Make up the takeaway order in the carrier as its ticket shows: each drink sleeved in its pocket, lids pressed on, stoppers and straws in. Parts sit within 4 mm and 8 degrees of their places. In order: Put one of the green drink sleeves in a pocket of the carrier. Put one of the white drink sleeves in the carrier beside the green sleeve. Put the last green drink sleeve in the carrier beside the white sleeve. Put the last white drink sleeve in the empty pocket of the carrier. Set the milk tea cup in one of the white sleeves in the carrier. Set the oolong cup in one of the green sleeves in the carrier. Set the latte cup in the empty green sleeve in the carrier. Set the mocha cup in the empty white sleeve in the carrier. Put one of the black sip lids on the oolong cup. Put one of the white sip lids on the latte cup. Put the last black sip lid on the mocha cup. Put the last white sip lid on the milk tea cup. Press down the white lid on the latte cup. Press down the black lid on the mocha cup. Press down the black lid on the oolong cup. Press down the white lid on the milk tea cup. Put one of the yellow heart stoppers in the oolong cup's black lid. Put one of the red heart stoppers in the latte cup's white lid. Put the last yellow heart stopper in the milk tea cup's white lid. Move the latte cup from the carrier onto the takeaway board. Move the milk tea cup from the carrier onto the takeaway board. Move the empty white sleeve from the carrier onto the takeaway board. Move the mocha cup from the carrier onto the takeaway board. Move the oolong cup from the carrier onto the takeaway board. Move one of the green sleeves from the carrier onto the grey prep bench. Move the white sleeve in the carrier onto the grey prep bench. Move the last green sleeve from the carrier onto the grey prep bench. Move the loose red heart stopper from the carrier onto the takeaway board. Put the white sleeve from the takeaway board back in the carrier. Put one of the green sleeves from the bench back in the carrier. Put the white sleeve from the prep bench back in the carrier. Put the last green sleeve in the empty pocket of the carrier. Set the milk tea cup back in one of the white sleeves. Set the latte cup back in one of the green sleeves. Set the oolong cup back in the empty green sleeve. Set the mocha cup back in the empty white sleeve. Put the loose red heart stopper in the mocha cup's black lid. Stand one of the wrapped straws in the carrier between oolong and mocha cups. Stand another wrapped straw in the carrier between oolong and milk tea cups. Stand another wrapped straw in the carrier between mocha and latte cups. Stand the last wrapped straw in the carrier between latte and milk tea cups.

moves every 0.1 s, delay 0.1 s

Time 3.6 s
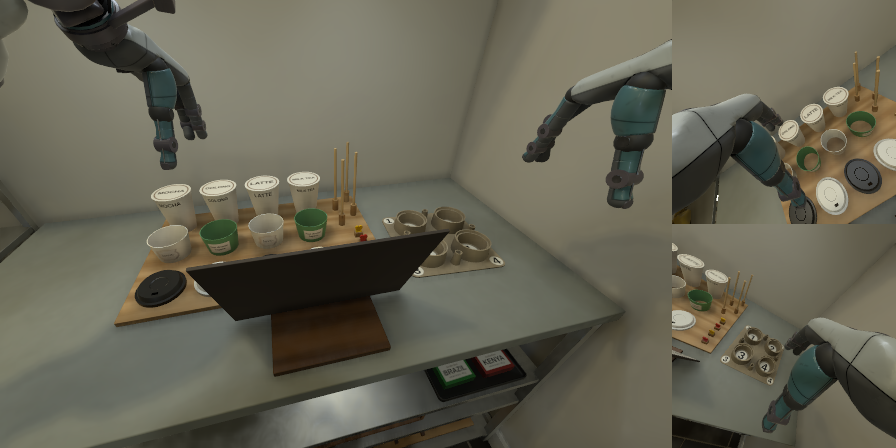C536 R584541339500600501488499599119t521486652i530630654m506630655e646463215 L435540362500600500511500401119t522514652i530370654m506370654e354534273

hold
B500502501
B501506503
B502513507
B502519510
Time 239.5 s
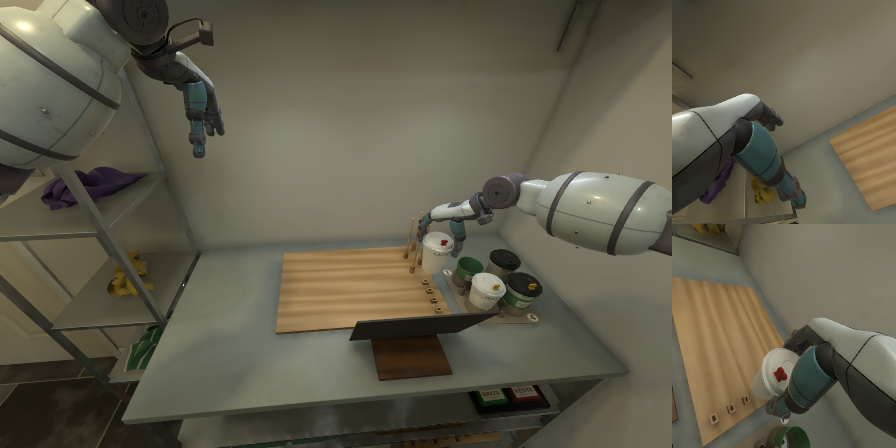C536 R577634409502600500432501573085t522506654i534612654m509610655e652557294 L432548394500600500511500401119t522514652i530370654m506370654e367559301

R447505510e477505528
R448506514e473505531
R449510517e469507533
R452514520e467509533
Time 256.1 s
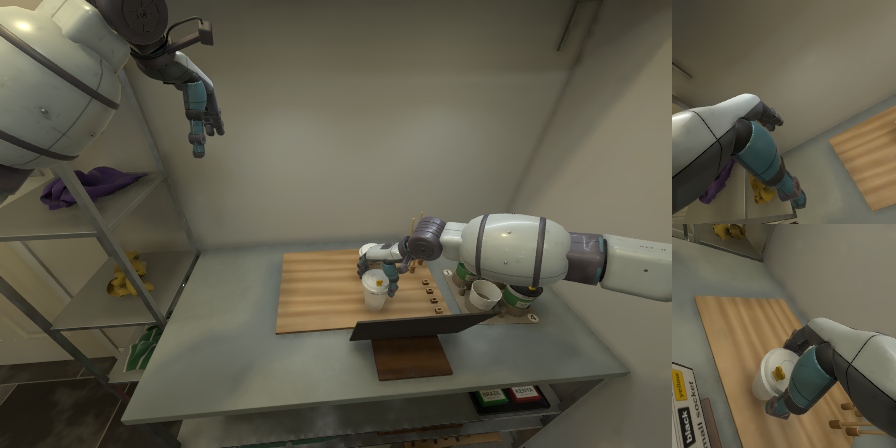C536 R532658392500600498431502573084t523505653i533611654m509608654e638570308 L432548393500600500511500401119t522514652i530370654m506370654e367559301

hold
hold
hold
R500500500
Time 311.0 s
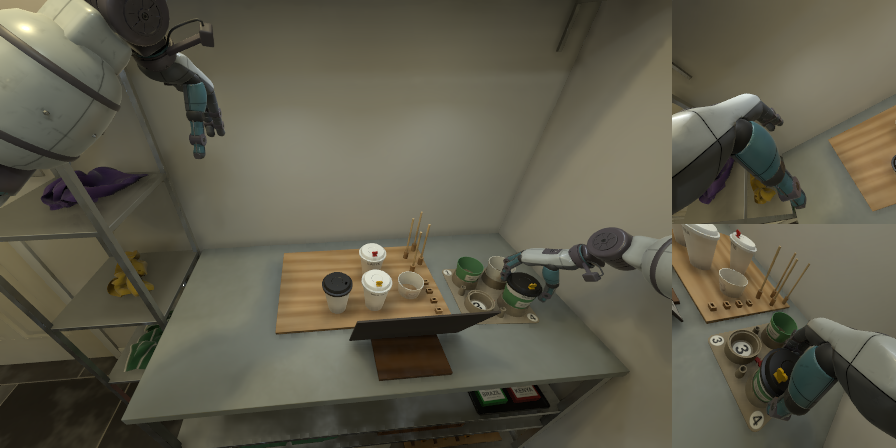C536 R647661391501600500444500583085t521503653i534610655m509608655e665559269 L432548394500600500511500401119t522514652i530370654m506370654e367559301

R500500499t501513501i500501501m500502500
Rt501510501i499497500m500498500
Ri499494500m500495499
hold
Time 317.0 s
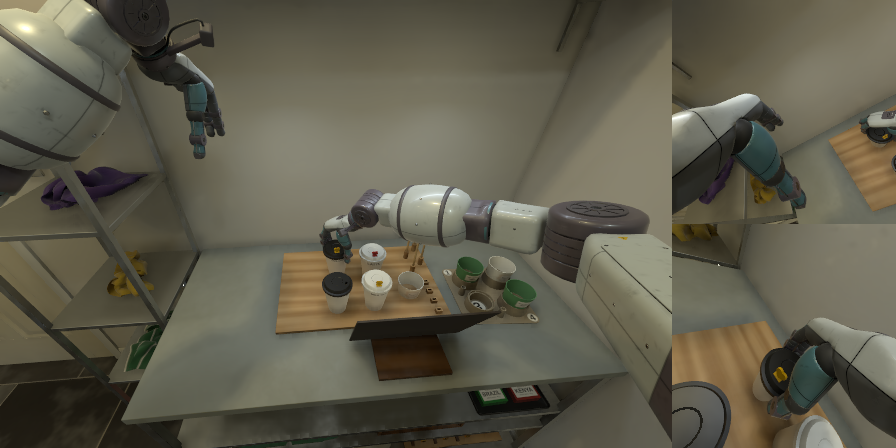C536 R500655424500600500436500577084t521506653i533612655m509609654e602570333 L432548394500600500511500401119t522514652i530370654m506370654e367559301

R501507499499499501500
R500508499
R500506500
R500503500
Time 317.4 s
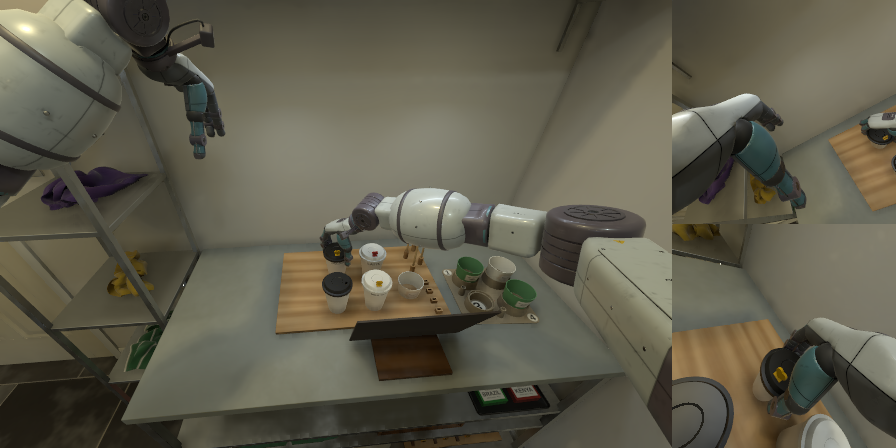C536 R501658424499600499436500577084t521506653i534612655m509609654e602572333 L432548394500600500511500401119t522514652i530370654m506370654e367559301

R500502500
R500501499
hold
hold
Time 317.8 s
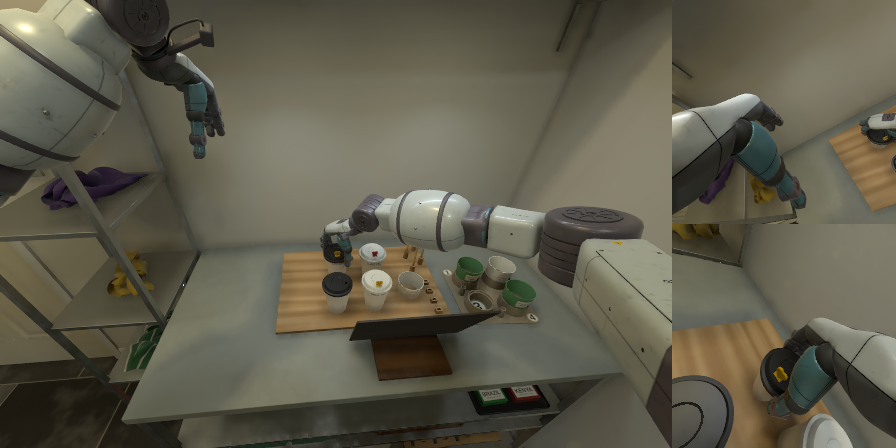C536 R501659424499600499436500577084t521506653i533612655m509609654e602573333 L432548394500600500511500401119t522514652i530370654m506370654e367559301

hold
R500501500t501504500i500498500m500499500
Rt501500500i500500501m500500501
Rt500499500i500501500m500501500
Ri500501500m500501500
Rt500499500m500502499
Rt500499500i500502500m500502500
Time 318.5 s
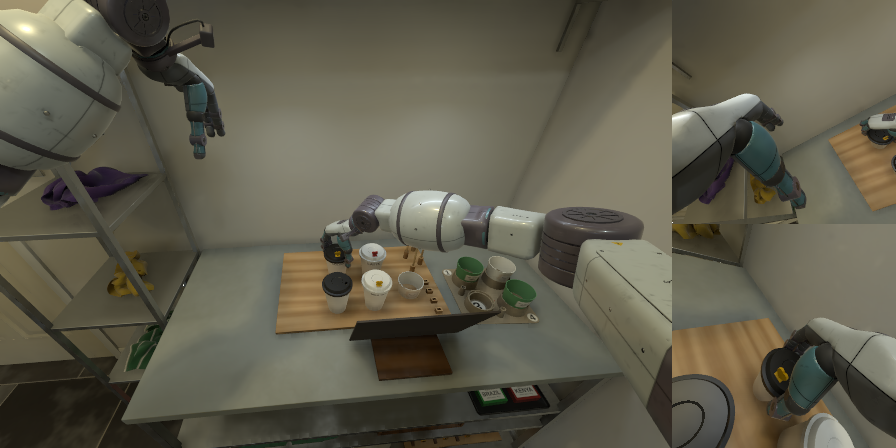C536 R501659424499600499436500577087t521504653i534613655m509610655e602573333 L432548394500600500511500401119t522514652i530370654m506370654e367559301

Rt500495500i500505500m500505500
Rt500491500i500509500m500509500
Rm500509500
Ri500503500
Rt500499500i500499500
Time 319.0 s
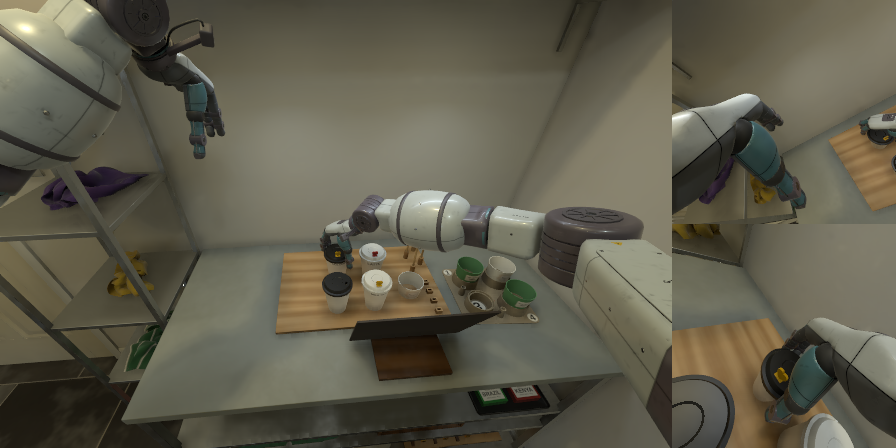C536 R501659424499600499436500577104t521495653i534622655m509619654e602573333 L432548394500600500511500401119t522514652i530370654m506370654e367559301

hold
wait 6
R500494500
R500484500
R502472500e506484500
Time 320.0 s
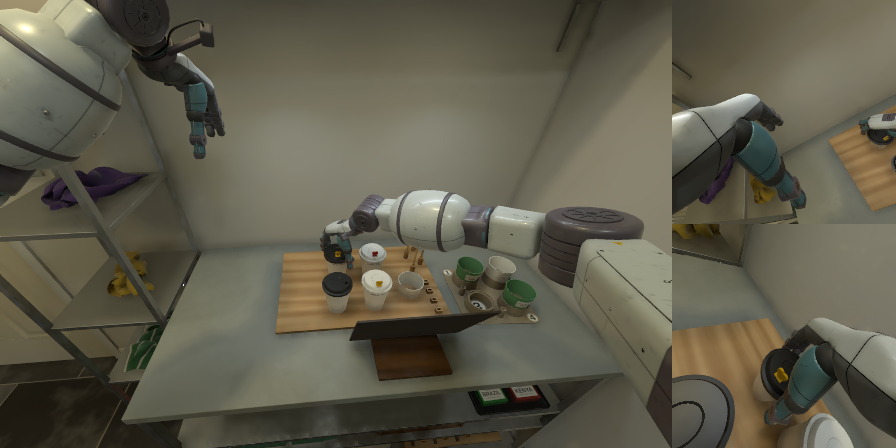C536 R501658424499600499436500577106t521494653i534621655m509621655e602572333 L432548394500600500511500401119t522514652i530370654m506370654e367559301

R505465497e510480499
R513466490499501500500e520481494
R526474482499503500500e531485487
R538482477500504500500e540488479
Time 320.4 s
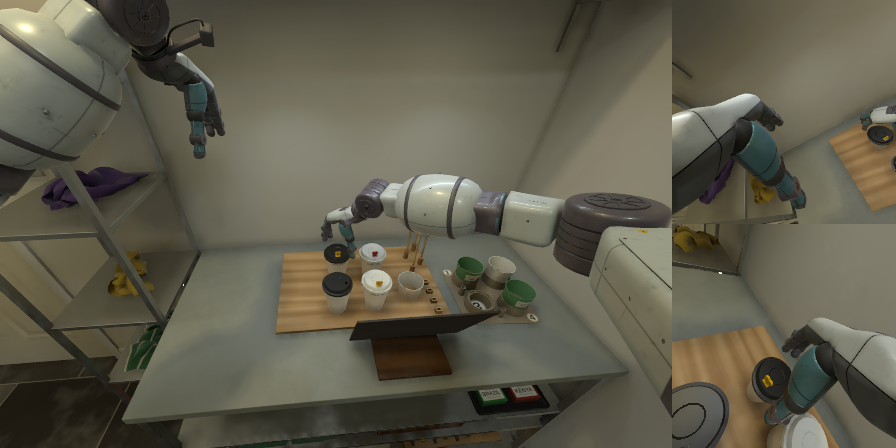C536 R503645422499600499436500577106t521494653i534621655m509621654e608565332 L432548394500600500511500401119t522514652i530370654m506370654e367559301

R545487474500504500500e543490474
R548496473499504500500e543494471
R549501474499504500500e541497469
R549502477499504500500e538497468
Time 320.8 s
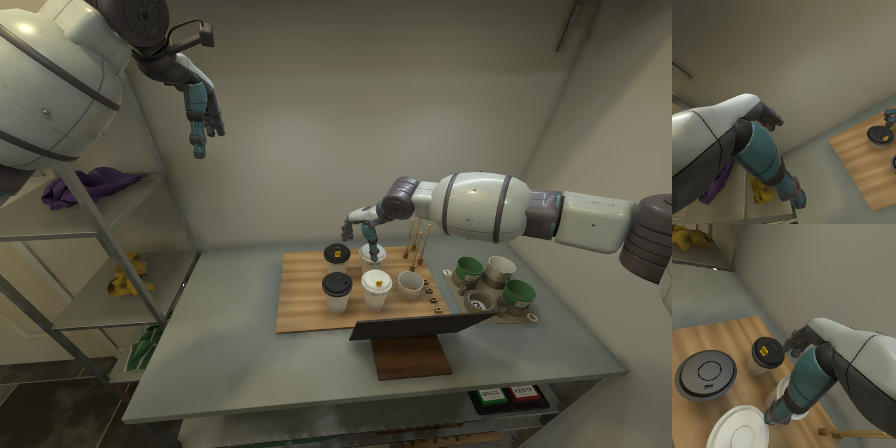C536 R522639412499600500441499581106t521494653i534621655m509621654e626561321 L432548394500600500511500401119t522514652i530370654m506370654e367559301

R550503480499505499500e535496467
R552506482499505499500e532497467
R553506486500505500500e530497467
R553506491500505500500e526496469
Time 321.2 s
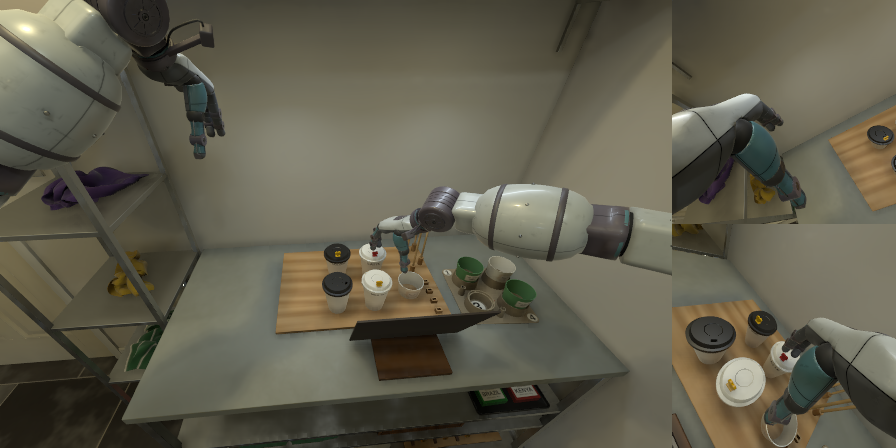C536 R544641403500600500447500585106t521494653i534621655m509621654e642560306 L432548394500600500511500401119t522514652i530370654m506370654e367559301

R554506496499505499500
R554505501499505499500
R554506505500504500500
R553506510500504500500
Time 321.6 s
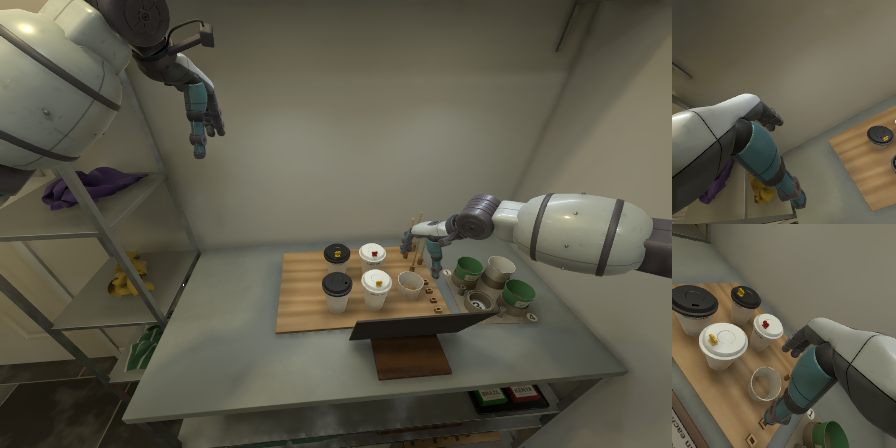C536 R567643401500600500454500589106t521494653i534621655m509621654e652559294 L432548394500600500511500401119t522514652i530370654m506370654e367559301

R553505514500505499500e508496488
R552505517500505499500e505496493
R551505519500505499500e503499496
R549508520500505499500e500502499
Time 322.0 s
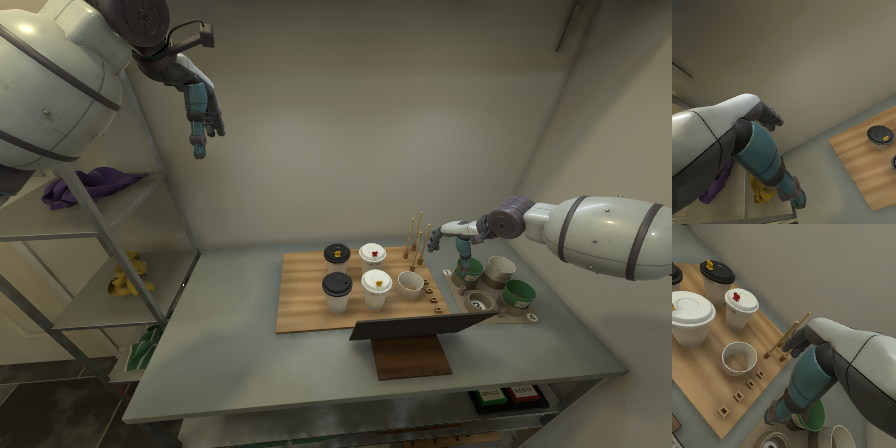C536 R591645406501600500460500591106t521494653i534621655m509621654e656557288 L432548394500600500511500401119t522514652i530370654m506370654e367559301

R548510522501504499500e498504503
R544514521501504500500e496506506
R536521517500503499500
R524520513501502499500
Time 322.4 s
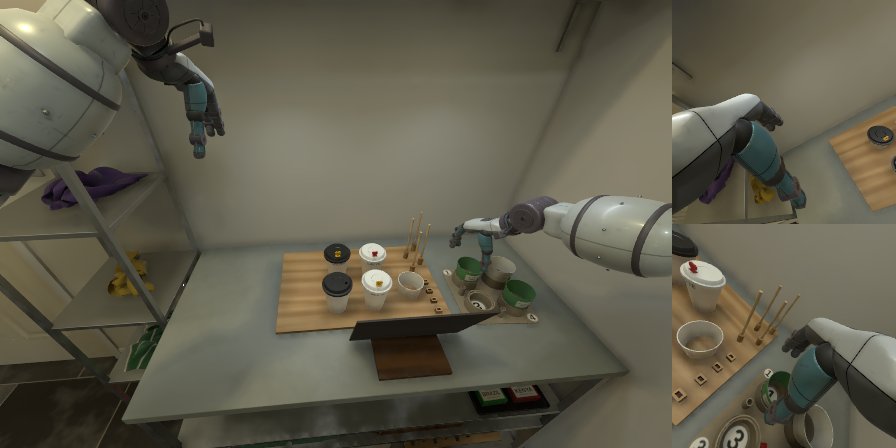C536 R612650415501600500466501594106t521494653i534621655m509621654e655559289 L432548394500600500511500401119t522514652i530370654m506370654e367559301

R511519507
R503514501
R500505500
hold
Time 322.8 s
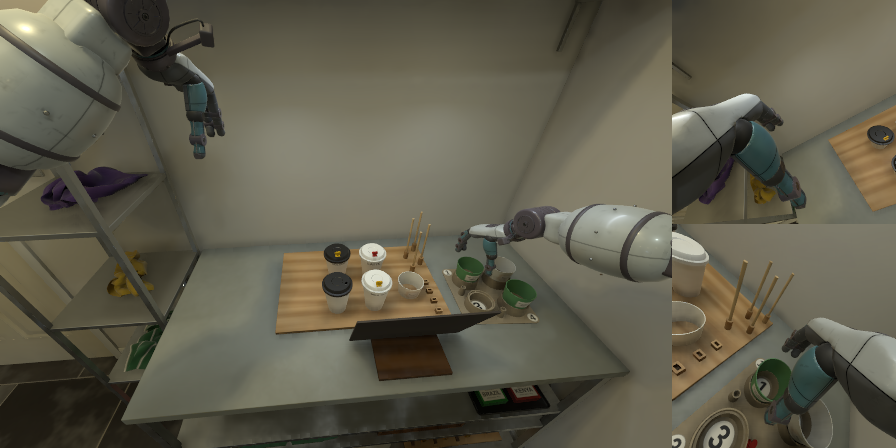C536 R618658418501600500467500594106t521494653i534621655m509621654e653563291 L432548394500600500511500401119t522514652i530370654m506370654e367559301

hold
hold
hold
hold
